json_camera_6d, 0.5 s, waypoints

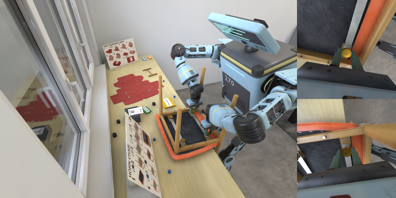R 347 97 1242, 6 78 63, 95 -24 21, 29. L 400 229 1069, 7 79 61, 96 -23 19, 29. Base. Camera 945, -6 -78 -62
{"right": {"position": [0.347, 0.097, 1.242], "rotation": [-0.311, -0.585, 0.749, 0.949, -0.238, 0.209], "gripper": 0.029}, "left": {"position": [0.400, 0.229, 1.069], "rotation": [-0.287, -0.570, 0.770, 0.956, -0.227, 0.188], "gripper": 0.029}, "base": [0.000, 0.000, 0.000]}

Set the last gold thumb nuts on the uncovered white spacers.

{"right": {"position": [0.348, 0.099, 1.243], "rotation": [0.224, -0.621, 0.751, 0.973, 0.098, -0.210], "gripper": 0.000}, "left": {"position": [0.400, 0.230, 1.069], "rotation": [0.236, -0.610, 0.757, 0.970, 0.098, -0.223], "gripper": 0.000}, "base": [0.000, 0.000, 0.000]}
